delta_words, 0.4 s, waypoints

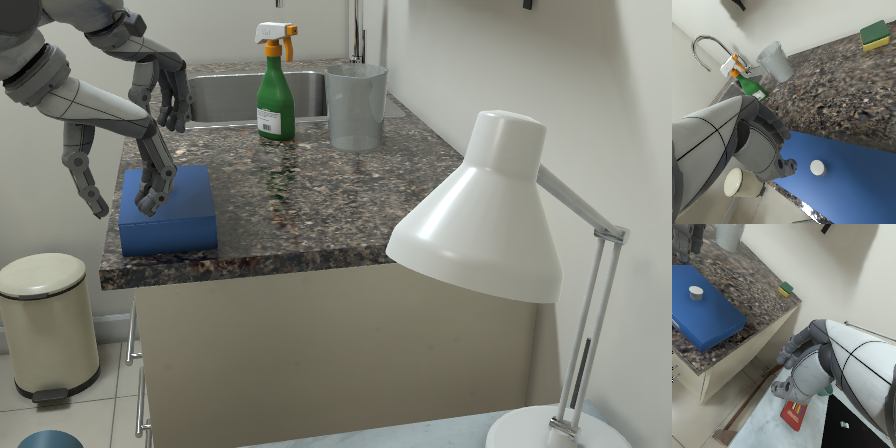R -233 297 743, 0 100 1, 90 0 43, 29, tips 15 28 134, 25 73 136, 7 73 135, -11 73 131. L -247 294 1027, 0 100 1, -51 0 -86, 33, tips 15 -26 134, 25 -75 136, 7 -75 135, -11 -76 131. Base. Camera 432, 0 40 92, 100 0 0

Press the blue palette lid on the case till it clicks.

R right 1 open 1t500500500m500501499 L left 1 up 16 away 18 tipaway 0 open 1t500500501i500499500m499500500r500500500 B500500500
